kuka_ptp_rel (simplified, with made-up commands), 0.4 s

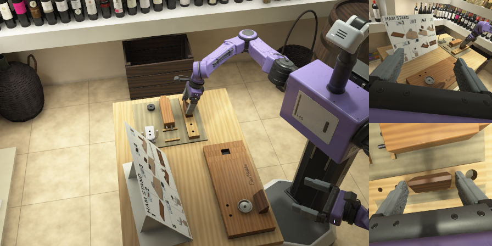R joints 106 108 76 124 -76 -96 -110, 400 -485 78, 28 -12 -95, -40 -92 0, 88. L joints 150 90 47 112 -6 -59 137, 488 250 342, 39 -90 -19, -92 -40 1, 94. Torso joints 724. Camera 1109 550 1311, -38 -56 -73, -82 57 -1

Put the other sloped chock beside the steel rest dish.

R: PTP_REL {A1 -0.28, A2 -0.46, A3 -1.01, A4 -0.54, A5 -1.20, A6 1.51, A7 -0.42}
L: PTP_REL {A1 -0.02, A2 -0.06, A3 -0.02, A4 -0.03, A5 0.03, A6 0.04, A7 -0.05}
